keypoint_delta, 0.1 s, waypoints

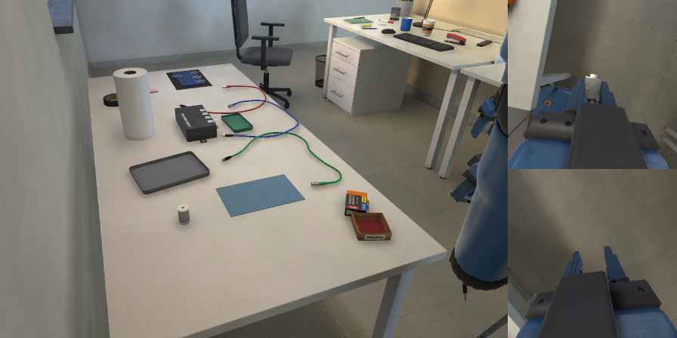R 733 541 1103, -1 93 36, 100 0 3, 44. L 547 577 819, -19 91 37, 89 0 45, 30. Base. Camera 643, 1 53 85, 100 -1 0

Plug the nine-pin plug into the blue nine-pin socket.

R501501500499500501499501500 L500500501474500486527500513 B497454561
